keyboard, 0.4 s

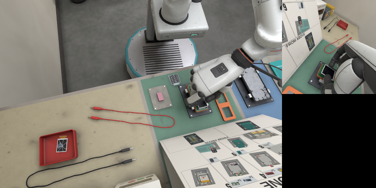R 233 569 181, 3 98 -18, -96 -3 -29, 14, tips 24 42 154, 25 91 156, 9 64 89, -14 61 80, -31 60 72. Camera 605, 1 94 35, 100 -1 0

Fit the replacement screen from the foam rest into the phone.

> f4 w1 i5 q1 j1 x14
